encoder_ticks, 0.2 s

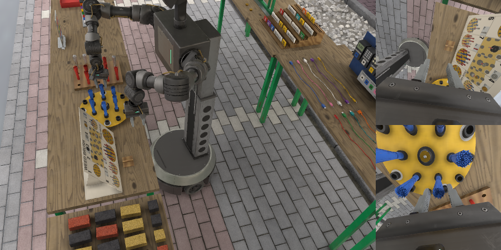R joints 99 26 -122 108 -61 -1 105, 487 -207 958, 1 0 -100, 91 -42 0, 42. L joints 130 45 -128 129 -67 16 -113, 421 319 1123, 0 0 -100, 98 -19 0, 42. Torso joints 833. Base. Camera 703 1362 2343, -31 -58 -75, -90 43 4
3176,2343,658,3278,1359,2038,3239,42,3524,2563,591,3515,1283,2231,758,42,833,0,0,2048

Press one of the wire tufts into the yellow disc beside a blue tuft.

3251,2366,676,3321,1325,2098,3258,42,3525,2562,592,3516,1283,2232,759,42,832,0,0,2048
